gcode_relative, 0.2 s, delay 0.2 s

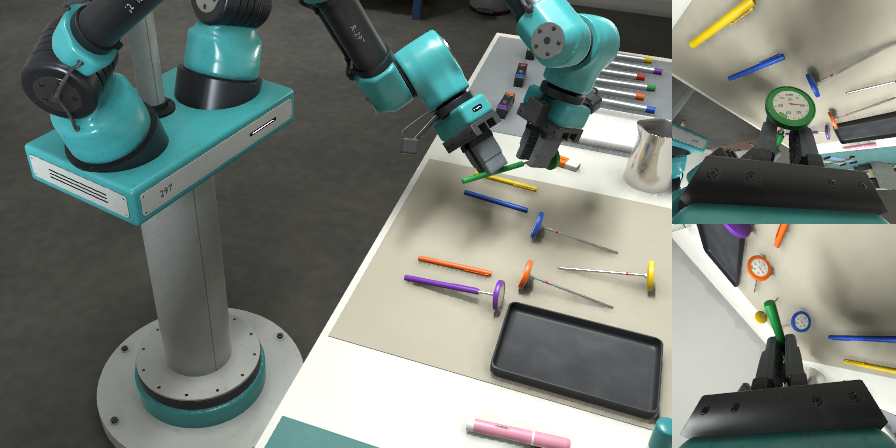R 685 33 122, 72 -12 -68, -61 35 -71, 8. L 731 95 123, -15 -28 -95, 87 -49 1, 18. Camera 1031 -945 750, -44 67 -59, 84 55 1

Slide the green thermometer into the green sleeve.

T1 G91 G1 X0.0 Y0.1 Z0.0 A0.0 B0.0 C0.0 S0.0
T2 G91 G1 X-0.2 Y0.0 Z1.3 A-2.1 B1.0 C-0.3 S17.6
